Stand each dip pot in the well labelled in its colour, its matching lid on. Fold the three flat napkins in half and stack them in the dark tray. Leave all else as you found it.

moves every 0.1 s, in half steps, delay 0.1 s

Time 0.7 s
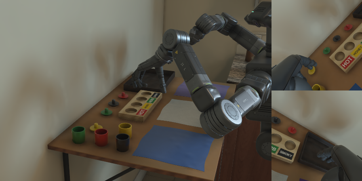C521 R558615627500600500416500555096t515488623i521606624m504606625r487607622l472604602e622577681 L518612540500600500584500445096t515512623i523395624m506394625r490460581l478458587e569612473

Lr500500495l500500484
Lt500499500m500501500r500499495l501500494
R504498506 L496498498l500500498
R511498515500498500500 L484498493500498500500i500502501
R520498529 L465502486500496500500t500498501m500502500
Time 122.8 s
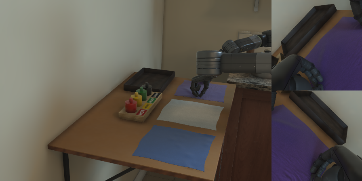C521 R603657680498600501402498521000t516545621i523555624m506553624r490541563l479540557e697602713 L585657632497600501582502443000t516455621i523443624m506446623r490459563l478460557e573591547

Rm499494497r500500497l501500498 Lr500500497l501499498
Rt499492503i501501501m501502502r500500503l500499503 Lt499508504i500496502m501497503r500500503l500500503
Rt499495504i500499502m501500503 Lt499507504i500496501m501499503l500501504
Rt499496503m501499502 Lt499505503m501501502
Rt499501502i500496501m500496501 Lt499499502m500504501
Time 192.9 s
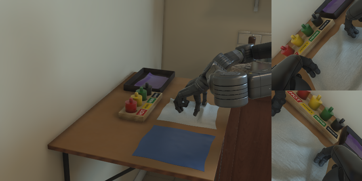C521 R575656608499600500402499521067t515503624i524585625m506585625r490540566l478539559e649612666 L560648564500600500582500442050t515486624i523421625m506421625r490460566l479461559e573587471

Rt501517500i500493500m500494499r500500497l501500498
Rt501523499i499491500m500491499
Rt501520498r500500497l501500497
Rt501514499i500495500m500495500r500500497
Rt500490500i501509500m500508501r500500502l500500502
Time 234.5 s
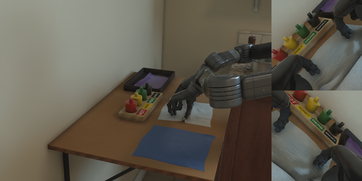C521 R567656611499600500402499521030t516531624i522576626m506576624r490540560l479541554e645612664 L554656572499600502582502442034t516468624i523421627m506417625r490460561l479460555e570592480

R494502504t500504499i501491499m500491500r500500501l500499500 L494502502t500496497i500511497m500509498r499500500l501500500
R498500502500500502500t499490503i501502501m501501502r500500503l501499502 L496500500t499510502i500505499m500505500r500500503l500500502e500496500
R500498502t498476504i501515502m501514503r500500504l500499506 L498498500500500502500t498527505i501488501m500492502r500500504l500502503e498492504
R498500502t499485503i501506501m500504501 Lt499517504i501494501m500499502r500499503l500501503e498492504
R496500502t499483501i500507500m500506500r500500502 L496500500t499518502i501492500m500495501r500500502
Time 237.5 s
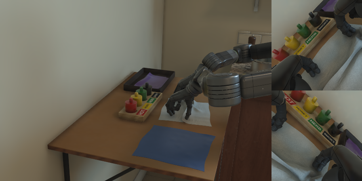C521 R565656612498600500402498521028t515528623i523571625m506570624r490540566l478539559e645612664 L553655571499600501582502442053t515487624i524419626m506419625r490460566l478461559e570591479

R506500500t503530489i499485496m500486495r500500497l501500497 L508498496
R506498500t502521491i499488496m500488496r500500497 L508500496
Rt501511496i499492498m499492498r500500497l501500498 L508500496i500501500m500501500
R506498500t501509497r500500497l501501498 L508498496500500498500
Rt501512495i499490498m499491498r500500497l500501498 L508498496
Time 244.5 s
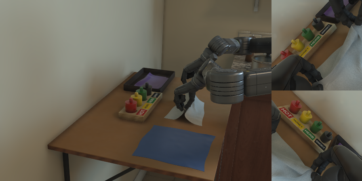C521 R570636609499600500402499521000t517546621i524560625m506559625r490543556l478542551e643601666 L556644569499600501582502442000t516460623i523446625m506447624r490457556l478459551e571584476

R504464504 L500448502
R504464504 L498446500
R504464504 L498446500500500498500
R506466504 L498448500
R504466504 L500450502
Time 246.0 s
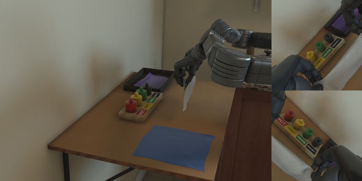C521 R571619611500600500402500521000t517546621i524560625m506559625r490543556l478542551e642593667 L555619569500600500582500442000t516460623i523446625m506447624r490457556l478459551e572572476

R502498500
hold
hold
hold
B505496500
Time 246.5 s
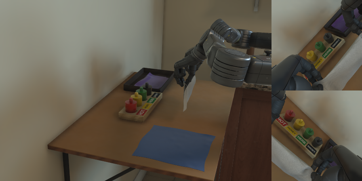C521 R571619611500600500402500521000t517546621i524560625m506559625r490543556l478542551e642593667 L555619570500600500582500442000t516460623i523446625m506447624r490457556l478459551e572572476

B514487500
B525476500
R497502514498500500500 B534466499
B541460499
B543459499
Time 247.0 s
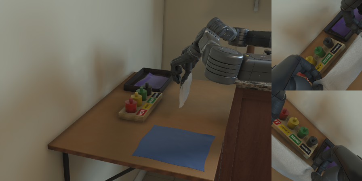C521 R566619625500600500402500521000t517546621i524560625m506559625r490543556l478542551e636594684 L550619583500600501582501442000t516460623i523446625m506447624r490457556l478459551e565572494

B541460500
B535466500
B526475500
B514487499
hold
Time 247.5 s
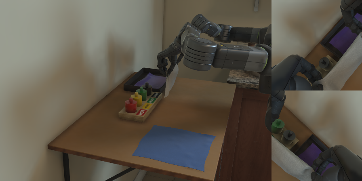C521 R555620650500600500402500521000t517546621i524560625m506559625r490543556l478542551e626593705 L540619608500600500582500442000t516460623i523446625m506447624r490457556l478459551e556572513

L505496490502500500500
L504496492
hold
R497504510
hold
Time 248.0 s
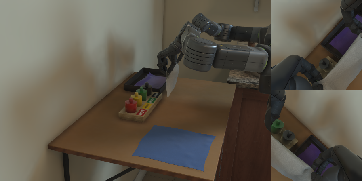C521 R556619648500600500402500521000t517546621i524560625m506559625r490543556l478542551e627594704 L540619607500600501582500442000t516460623i523446625m506447624r490457556l478459551e556573513

hold
hold
hold
hold
hold
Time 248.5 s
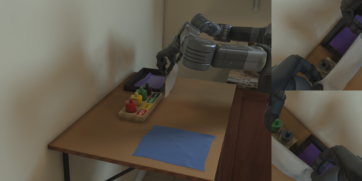C521 R556619649500600500402500521000t517546621i524560625m506559625r490543556l478542551e627594704 L540619607500600500581500442000t516460623i523446625m506447624r490457556l478459551e556572513

hold
hold
hold
hold
hold
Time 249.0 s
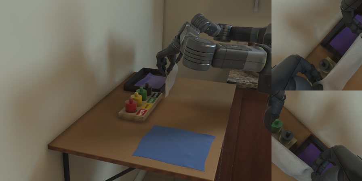C521 R556619649500600500402500521000t517546621i524560625m506559625r490543556l478542551e627594704 L540619608500600500581500442000t516460623i523446625m506447624r490457556l478459551e556572513

hold
hold
hold
hold
hold
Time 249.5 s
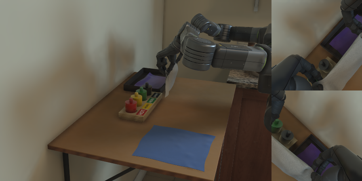C521 R556619649500600500402500521000t517546621i524560625m506559625r490543556l478542551e627594704 L540619607500600500581500442000t516460623i523446625m506447624r490457556l478459551e556572513

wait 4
R506498508 L506498508
R509498518 L509498518
R511500527 L511500527
R514500533 L514500533500500502500
R518502541500500502500 L516500541
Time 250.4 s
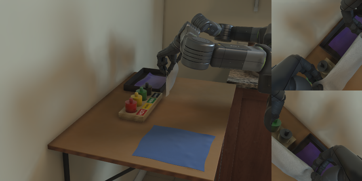C521 R557620653500600500402500521000t517546621i524560625m506559625r490543556l478542551e630594707 L541619611500600500581500442000t516460623i523446625m506447624r490457556l478459551e555572518

R519502547 L519500547
R521502555 L523502555
R523500563 L525502561500500502500
R526502567500500502500 L526502565e494492570
R528502571 L526502569502500504500e496492572
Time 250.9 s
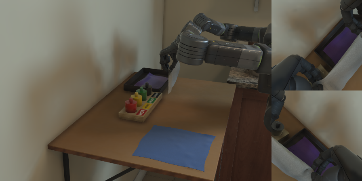C521 R561620665499600500402499521000t517546621i524560625m506559625r490543556l478542551e642594714 L546620623499600500581501442000t516460623i523446625m506447624r490457556l478459551e553572532

R528504571502500502500e568504528 L528502571e502494578
R526500573 L528502571e502498576
R524508567502500502500 L526508565500498502500e504504572
R519504563 L519506561e508500570
R509514552500500504500 L509514552502500504500
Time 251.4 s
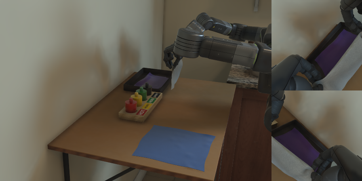C521 R567622683497600501402497521000t517546621i524560625m506559625r490543556l478542551e657595720 L551622640497600501582503442000t516460623i523446625m506447624r490457556l478459551e553571550

R496522540502500504500 L496522538502500504500
R483528525502500504500 L483528523502500504500
R477526513502500504500 L477528511502500504500
R474526505502500504500 L472526507502500504500
R472524507502500504500 L472524507502500504500
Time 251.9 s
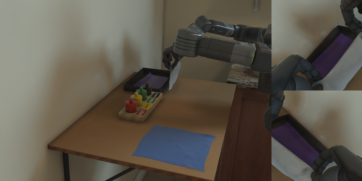C521 R564628691494600502402494521000t517546621i524561625m506559625r490543556l478542551e659598720 L548628648494600502582506442000t516460623i523446625m506447624r490457556l478459551e553575555

R472522509502500504500 L470522510502500506500
R468518510502500506500 L470520510
R468518510 L468518510502500504500
R466516510502500504500 L468516508502500504500
R468516510502500504500 L466516508
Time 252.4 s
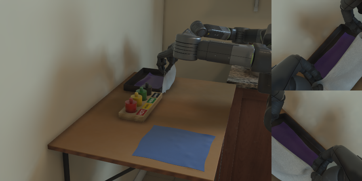C521 R557633693491600503403491521000t517546621i524561625m506559625r490543556l478542551e655601718 L541633651491600503581509443000t516460623i523446625m506447624r490457556l478459551e553579557

R468514510502500504500 L468514510502500504500
R468514510502500504500 L468516510502500504500e503506512
R468514510502500504500 L470514510502500506500
R470514510502500506500 L468512510
R470514510 L470514508502500504500
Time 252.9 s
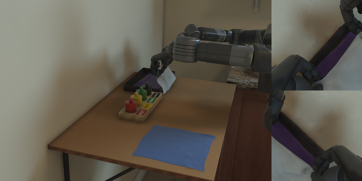C521 R548637696489599505403488521000t517546621i524561625m506559625r490543556l478542551e651603716 L533637654488599504581512443000t516460623i523446625m506447624r490457556l478459551e554581559

R470510510500500504500 L468512508
R470510510500500504500 L470512508502500504500
R470510508502500504500 L470512510
R472512507502500504500 L472512509502500504500
R472510507502500504500 L472510507502500504500
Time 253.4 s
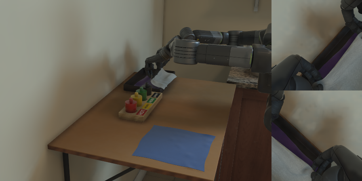C521 R541641699486599505403485521000t517546621i524561625m506559625r490543556l478542551e646604714 L525641657486599505581515443000t516460623i523446625m506447624r490457556l478459551e554584561

R474512509 L474510505502500504500
R474510507502500504500 L474510507502500504500
R476510507 L476510507
R478510507502500504500 L478510507502500504500
R480510505 L480510505
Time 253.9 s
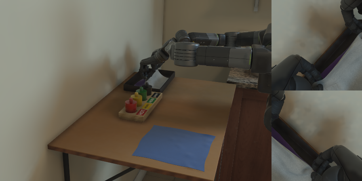C521 R534644701483598506404483520000t517546621i524561625m506559625r490543556l478542551e642606712 L519644659483598506580517443000t516460623i523446625m506447624r490457556l478459551e555587564

R480508505502500504500 L480510505
R480508505 L480508505500500504500
R482508505500500504500 L482506505
R486506503 L486506503e505502512
R492502500 L492502500502500502500e502498506
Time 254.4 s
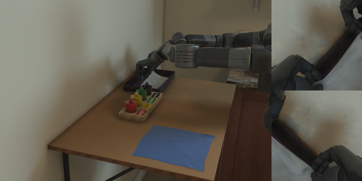C521 R529647703481598507404480520000t517546621i524561625m506559625r490543556l478542551e640607710 L514646661481598506580520443000t516460623i523446625m506447624r490457556l478459551e556589566

hold
L500498496
hold
hold
hold
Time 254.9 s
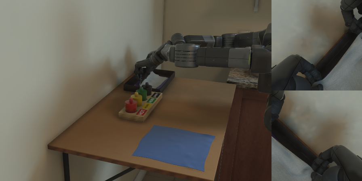C521 R529647703481598507404480520000t517546621i524561625m506559625r490543556l478542551e639607710 L513647661480598507580521443000t516460623i523446625m506447624r490457556l478459551e556589566

hold
R500496496 L502498496
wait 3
R502496498t500509497i498491497m500492497
R504496500t499505499i498493498m500494498
R504496502t499502499i499495498m500496498
R504496504t499501500i500496499
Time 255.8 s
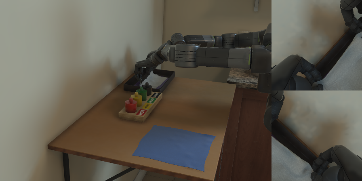C521 R529647703481598506404480520000t517545622i523559625m506557624r490543556l478542551e639607710 L513647661480598507580521443000t516460623i523446625m506447624r490457556l478459551e556589566

R502498504t499500500m500499499
R502498504t499499501i500498500m500500501r500499501l501500501
R502498504t499499501r500499502l501499502
R504496504t499498501m500501501r500499503
R504496504t499499500l500499502
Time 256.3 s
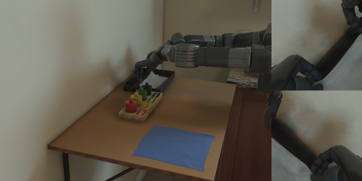C521 R529647705481598507404480520000t516543623i524557625m506557625r490542558l479541553e640607710 L513647661480598507580521443000t516460623i523446625m506447624r490457556l478459551e556589566

R504496502m500499500r500499502l500499502
R504498502m500499500r500499502
R502498502
R502498502l501500501
R502496502r500500501
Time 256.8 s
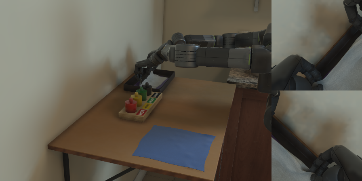C521 R529647706481598507404480520000t515542623i524557625m506556625r490541560l478540555e640607710 L513647661480598507580521443000t516460623i523446625m506447624r490457556l478459551e556589566

R504496502
R504496502r500500501l500500501
hold
Rm500501500
Rt500499501
hold
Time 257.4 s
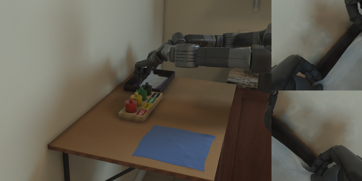C521 R530647707481598507404480520000t515542623i524557625m506557625r490541562l479540556e641607711 L513647661480598507580521443000t516460623i523446625m506447624r490457556l478459551e556589566

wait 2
Rt500501500m500499500
Rt500502501i500497501m500496501r500499504l500499504
Rt500491501i500504501m500504501r500498503l501499503
R500492498t500485500i500510500m500511500r500499503
R500488498t500483500i500514500m500515500l500500501
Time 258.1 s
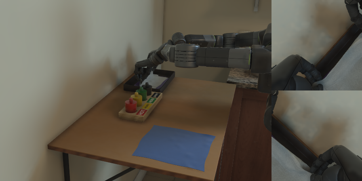C521 R530647707481598507404480520005t515538625i524558626m506557626r490540565l479539559e641607711 L513647661480598507580521443000t516460623i523446625m506447624r490457556l478459551e556589566

R498486496r500501501
R498488494i500505500m500505500
R498488492
R495488490500502498500
R493490486500500496500
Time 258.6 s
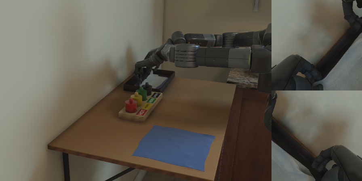C521 R529645706481598506404480520031t515524625i524570625m506570625r490540566l478539560e640606710 L513647661480598507580521443000t516460623i523446625m506447624r490457556l478459551e556589566

R491492482500500494500
R493496480498500492500
R493500478498500492500
R493504482498500494500
R495508486498500496500
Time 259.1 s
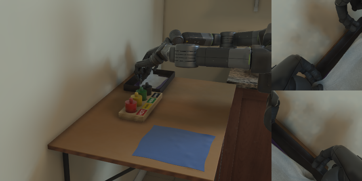C521 R527644703486599505403485521031t515524625i524570625m506570625r490540566l478539560e635604708 L513647661480598507580521443000t516460623i523446625m506447624r490457556l478459551e556589566

R498512492
R500514496500500498500
R500516498500500498500
R500514496500500496500
R502516496
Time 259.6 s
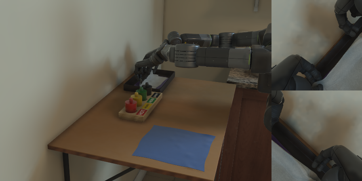C521 R527648702488599504403488521031t515524625i524570625m506570625r490540566l478539560e634606707 L513647661480598507580521443000t516460623i523446625m506447624r490457556l478459551e556589566

R502514496500500498500
R502516498
R502512498500500498500
hold
hold
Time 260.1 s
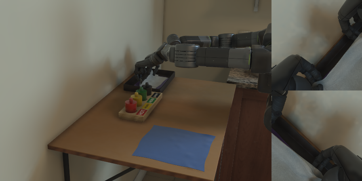C521 R527652702490599504403490521031t515524625i524570625m506570625r490540566l478539560e633607706 L513647661480598507580521443000t516460623i523446625m506447624r490457556l478459551e556589566

hold
R500496498t500502500i500498500m500498500
R498496498500500502500t500504500i500497500m500497500
Rt500506499i500499500m500499500
R498498498500500502500t500511497i500497499m500496498r500500498l501500498
Rt500502500i500496500m500496500r499500500l501500500
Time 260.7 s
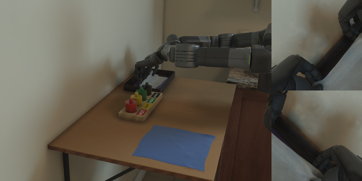C521 R526652702490599504403489521022t515530624i524568625m506568625r490540566l479539559e633607706 L513647661480598507580521443000t516460623i523446625m506447624r490457556l478459551e556589566

R498496498502500502500t500504499i500497499m500497499r500500499l500500499
Rt501509498i499495499m500496499r500500498l500501498
R500496498502500502500t502519494i499491498m500492497r500500497l500500497
R500498500500500502500i499492498m500492497r500500497l501500497
R498498500500500502500t501511496i499494498m500493498r500500497l501501498
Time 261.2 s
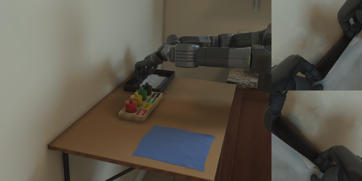C521 R526652702488599504403488521000t517545620i523559624m506559623r490540562l479539556e633607706 L513647661480598507580521443000t516460623i523446625m506447624r490457556l478459551e556589566

R498496500500500502500i499495499m500495499r500500497l501501498
R498496498t500507497l500500498
Rt501508497i500494498m499495498r500501497l500500498
Rt501509497i500493498m499494498l500500498
Rr500501498l500501498
Rt500510496i499493498m500494498r500501498l500501498
Ri498492498m500493498
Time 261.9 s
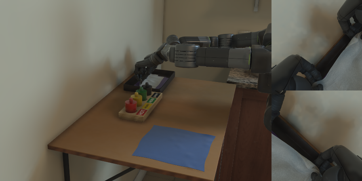C521 R525652702487599504403487521000t517545621i524558624m506558624r490541557l478541552e633607706 L513647661480598507580521443000t516460623i523446625m506447624r490457556l478459551e556589566

Rt500511496l500501499
Rm500493497r499501499
Ri499492497m500493497
Rt500512495i499491497
Rr500501500
Rt500513495
R502496496 L502496496
R504490496 L502492496500500498500
R508480496502500502500i499490496m500491496 L504486496
